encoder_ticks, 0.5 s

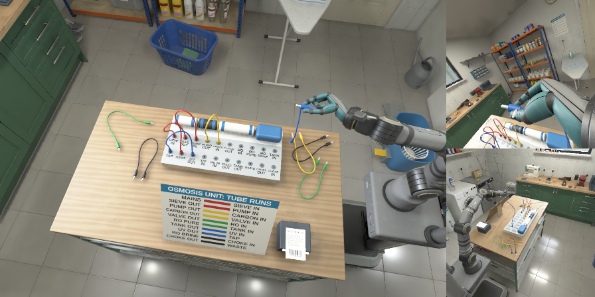R joints -4 6 3 69 -54 50 131, 601 -42 524, 93 10 -34, 11 -99 0, 3, tips 11 28 105, 13 49 106, 5 38 52. Torso joints 565. Base. Camera 790 469 1191, 5 -45 -89, -99 -14 2
2002,2120,2087,2827,1436,2618,3540,3,11,28,105,13,49,106,5,38,52,565,0,0,2048

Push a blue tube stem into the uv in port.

2002,2120,2087,2827,1436,2619,3539,0,13,41,101,15,37,102,5,38,52,565,0,0,2048
